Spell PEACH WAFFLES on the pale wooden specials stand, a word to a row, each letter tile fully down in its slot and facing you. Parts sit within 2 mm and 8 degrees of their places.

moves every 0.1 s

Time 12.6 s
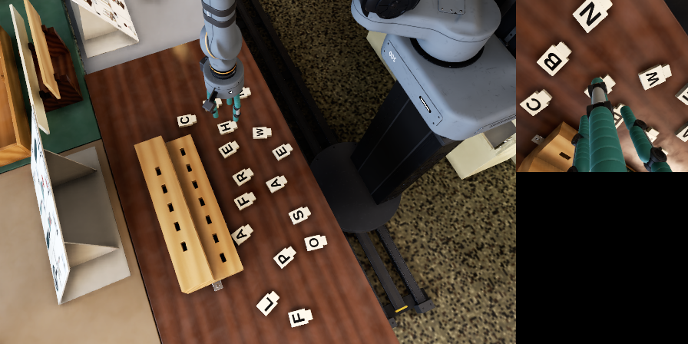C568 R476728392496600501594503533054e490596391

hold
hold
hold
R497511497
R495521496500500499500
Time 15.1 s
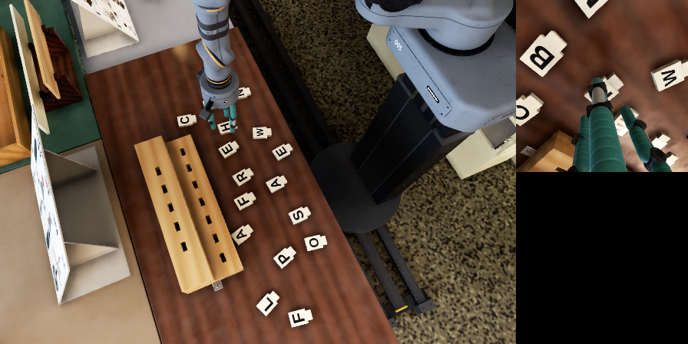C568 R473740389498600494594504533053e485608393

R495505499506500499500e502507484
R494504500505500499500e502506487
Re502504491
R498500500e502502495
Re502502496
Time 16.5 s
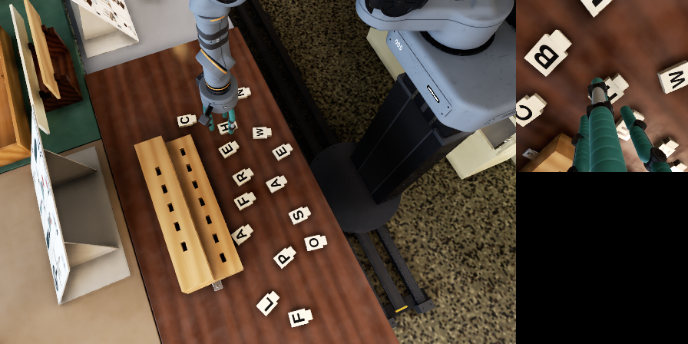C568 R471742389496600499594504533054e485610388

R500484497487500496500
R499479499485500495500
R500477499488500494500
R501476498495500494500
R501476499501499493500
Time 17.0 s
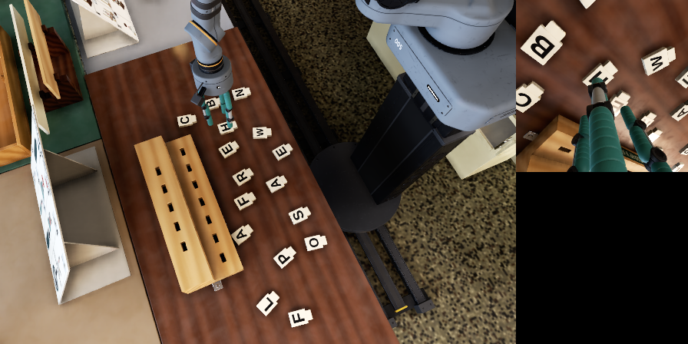C568 R471731389505598481595501532054e486602399

R501478500507499494500
R500480502511499497500
R500484502511500501500
R499488501509500504500
R499493501507500507500
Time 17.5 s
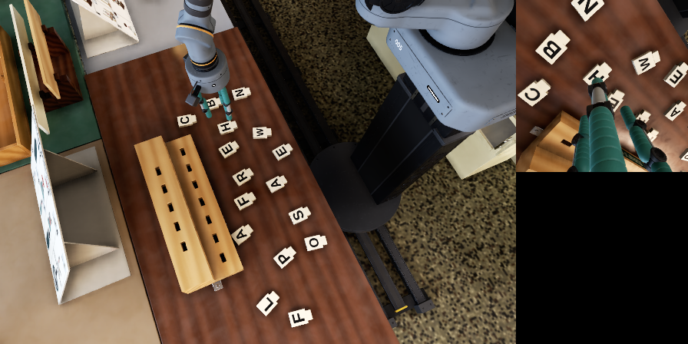C568 R471721389508600495594494533054e487592390

R499496500504500508500
hold
hold
hold
R500502500
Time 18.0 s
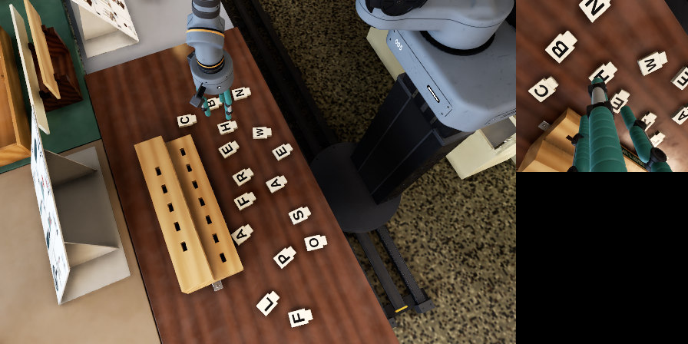C568 R471720389500600500595500532054e488589388

R500508500e500508499
R500516500e500516499
R500523499e499522500
R500523500e499522500
R500521501e500521500
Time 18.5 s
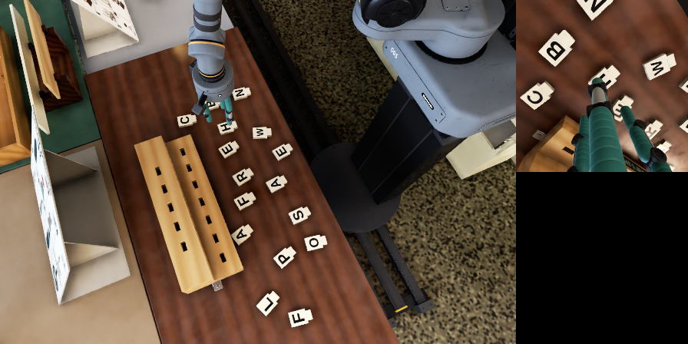C568 R471729389501600500595499533054e488598388

R500520500e500519500
R500517499e500517499
R499516500e500516500
R500516500e501516500
R500516500e501516500
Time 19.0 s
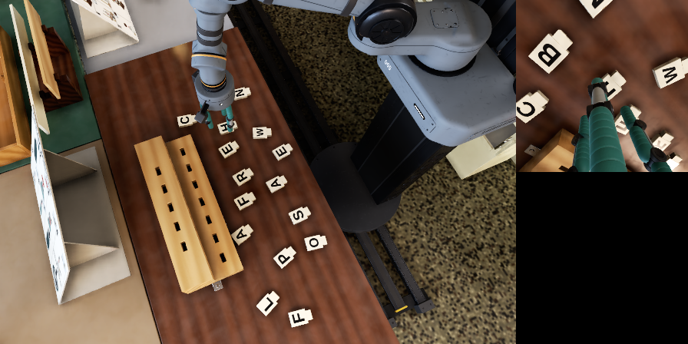C568 R471739389500600500595500532054e488608388

R500511500e502511500
hold
hold
hold
hold
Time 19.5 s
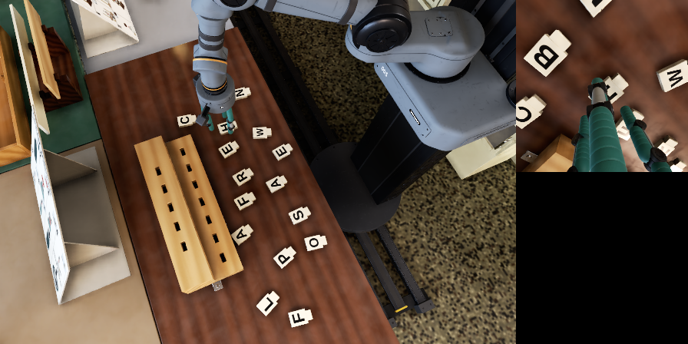C568 R471741389500600500595500532053e488611388

R500509500
R501516500500499501500
R501515500
R500509500500500500482
R499505500
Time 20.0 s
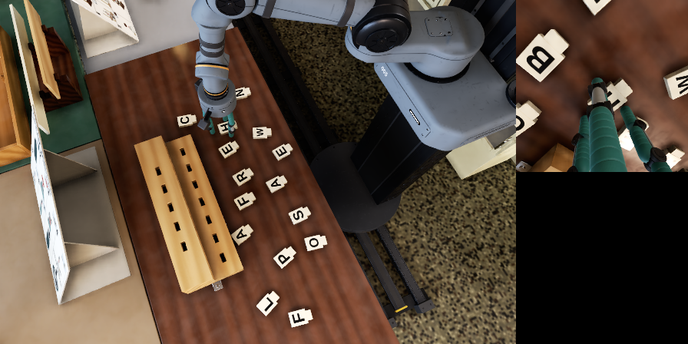C568 R471747389500600500594500533053e487616388

R500503500
hold
hold
hold
hold
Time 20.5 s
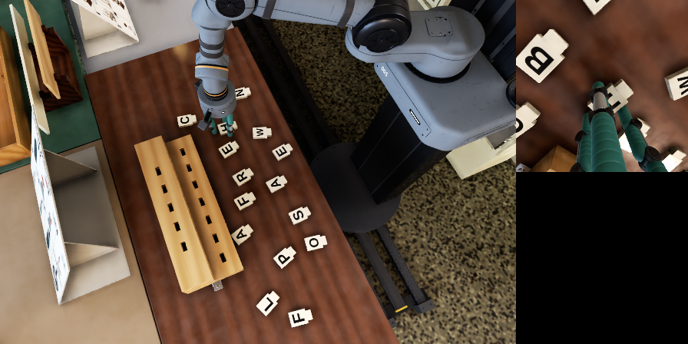C568 R471748389500600500594500533042e487617388

R500501500500500501504
hold
hold
hold
hold
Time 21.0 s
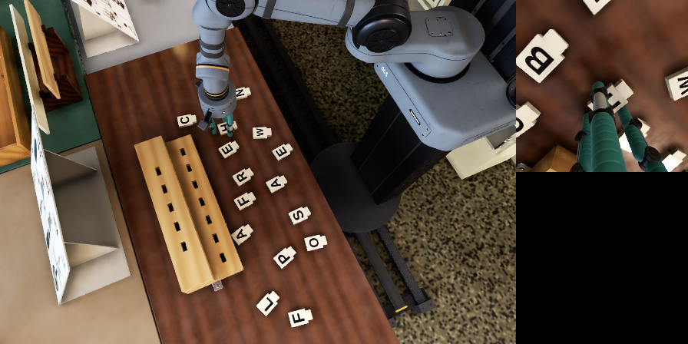C568 R471748389499600500594501533042e487617388

hold
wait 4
R500494500
R500488500500500501500
R501486499500499507500
R500486497500499514500
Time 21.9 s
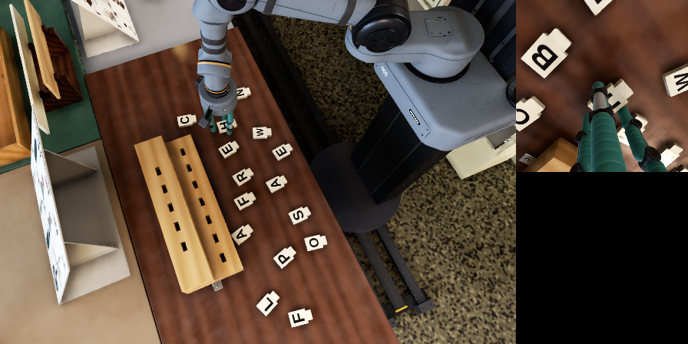C568 R471744389495600500594505534042e488612388

R498486494497499517500
R495485489495499516500
R491485485493499516500
R489485482492499516500
R487485480491498516500
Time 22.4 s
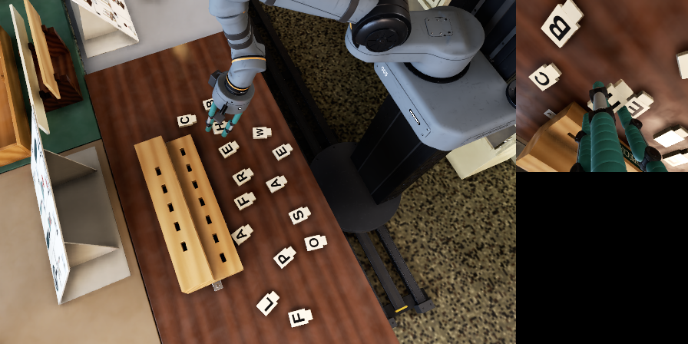C568 R468735383464593491587537533042e489608389

R486485479491498516500
R484484478490499516500
R483484477490499516500
R482484475491499517500
R480484475492499517500
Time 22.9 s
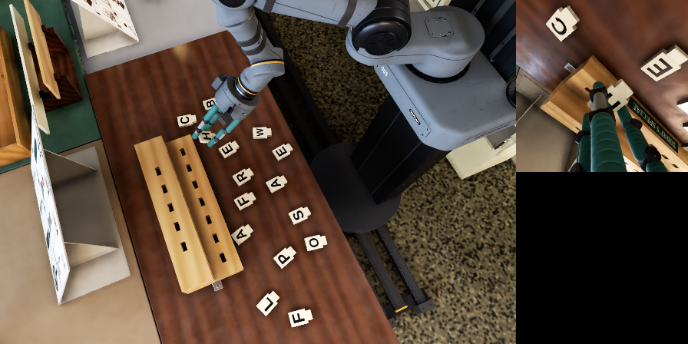C568 R459726370439575476571566526042e488614389

R479485474492499517500
R479486475492499517500
R479486476493499518500
R479487476493499518500
R479488477493499518500
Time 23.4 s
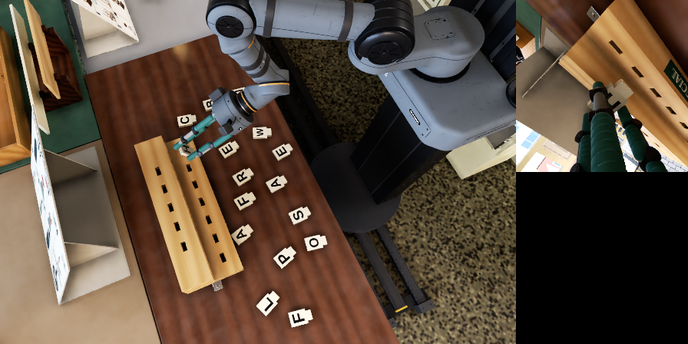C568 R449719358421552467549586517042e487628384

R480489478494499517500
R481491480494499517500
R481492482494500518500
R482494485494500518500
R483496487494501517500
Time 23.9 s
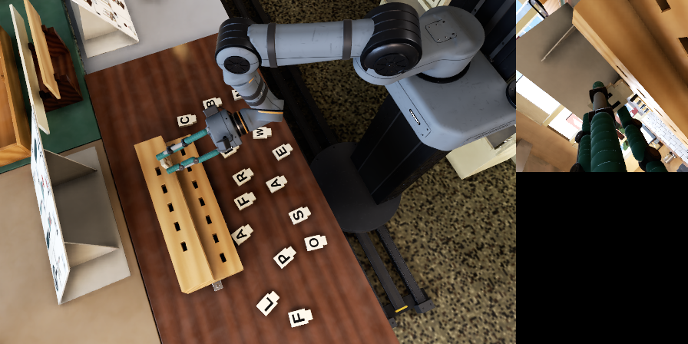C568 R438714346409516461515599506042e490645376

R486499492495502513500
R491500495497502509500
R496500498499501505500
hold
R499500501
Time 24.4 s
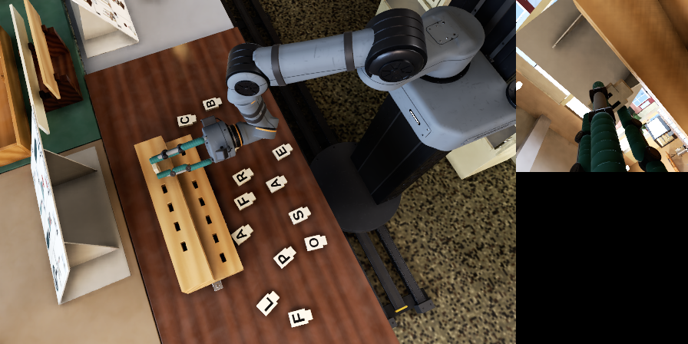C568 R434713343408500462499600500042e494655372

hold
hold
hold
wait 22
R498504504499500500500
R496507507
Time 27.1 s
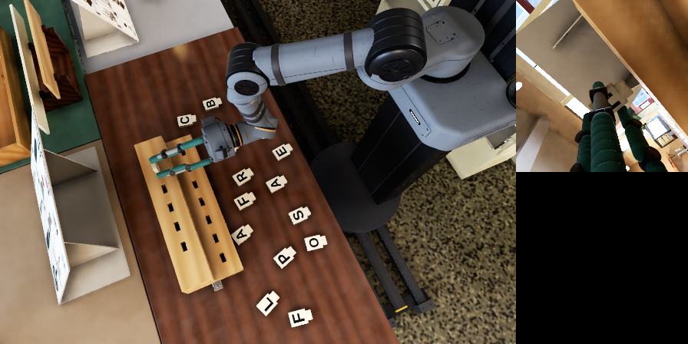C568 R433714344407500462500600500042e494656372

R496507506
R499507502500500499500
R500508500
R501509500
R500511500
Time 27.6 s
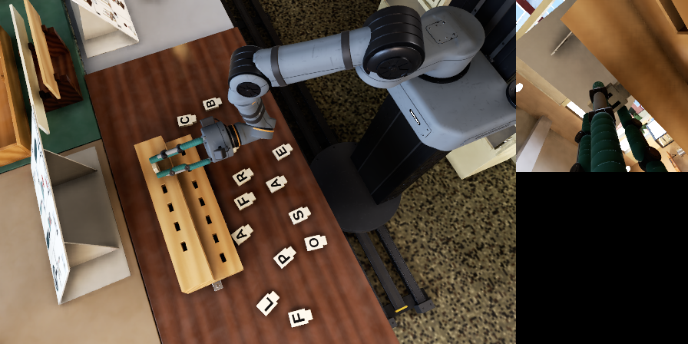C568 R432718346407499462499600499042e495660374

R500512500
hold
R501502500
hold
hold
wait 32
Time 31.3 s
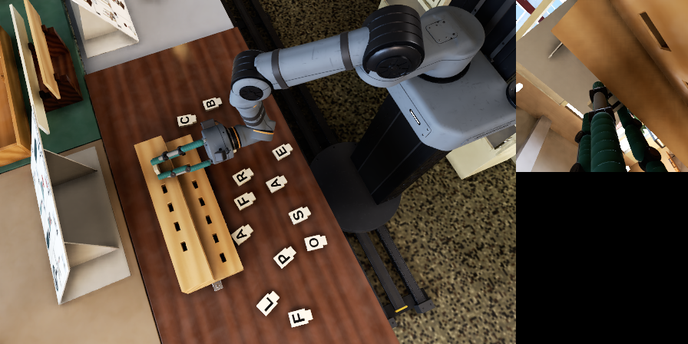C568 R432721346407499462499600500042e496663374

R500501500500501499515
R500501500500501499507
hold
hold
R502500501
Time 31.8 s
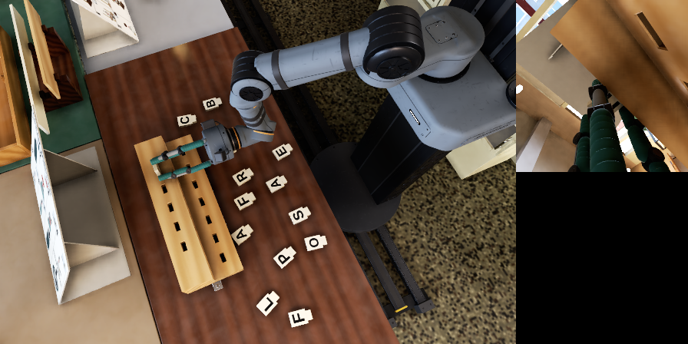C568 R432721346407500463500600500049e496662373

R509499504
R516497508500499499505
R519496520502498496500
R517497531503498492500
R511499531504500487500
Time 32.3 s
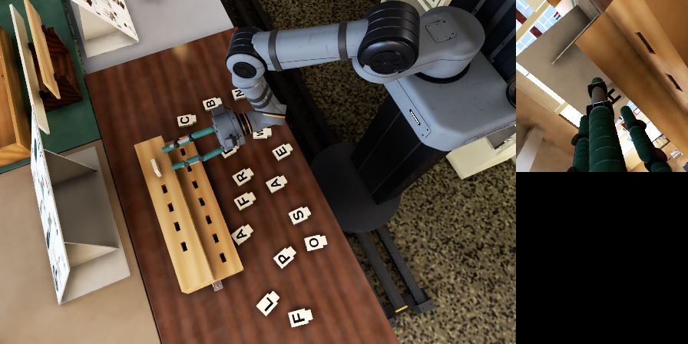C568 R441720356408510462510599503054e494657385

R504502525505501484500
R501504520505501483500
R500505521505502483500
R499506522505502483500
R498507522505501483500
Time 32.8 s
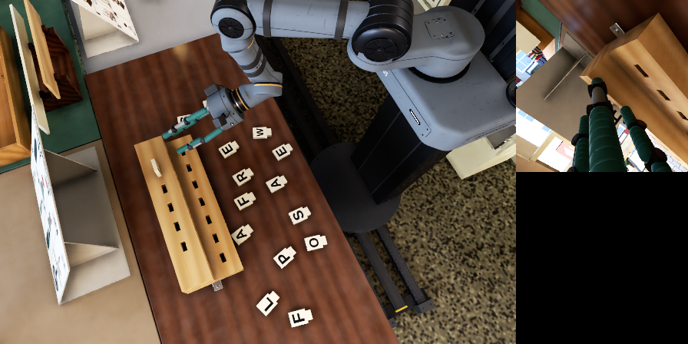C568 R441722366414539467538592510054e488637394

R498507522506501483500
R498507522506502483500
R498508521506502483500
R498509522507502483500
R497509521508503483500
